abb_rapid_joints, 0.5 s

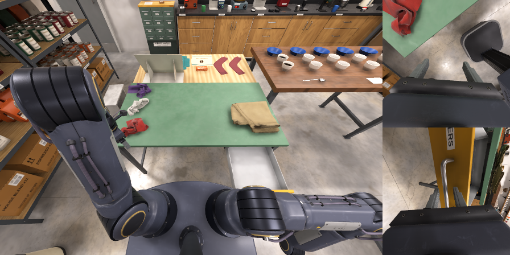R joints 91 73 -22 107 -86 -79 -111, 124 -428 725, 82 1 -57, 57 0 82, 35. L joints -34 31 -72 114 18 45 -82, 367 361 1002, 0 0 -100, -62 -78 0, 85. Torso joints 589. Base. Head 0 55. Camera 43 -1 1592, 57 0 -82, 0 -100 0
T_ROB_R: MoveAbsJ [91.3,73.0,-22.4,107.1,-86.4,-78.8,-110.9], vmax, fine, tool0;
T_ROB_R: g_MoveTo 34.7;
T_ROB_L: MoveAbsJ [-34.0,31.3,-71.9,113.9,18.1,45.0,-82.4], vmax, fine, tool0;
T_ROB_L: g_MoveTo 85.3;
Set_torso [589.0];
Set_base [0.0,0.0,0.0];
Set_head [0.0,55.0];

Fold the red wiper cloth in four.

T_ROB_R: MoveAbsJ [93.7,70.9,-25.1,108.0,-90.2,-81.3,-110.7], vmax, fine, tool0;
Set_base [-0.2,0.0,0.0];
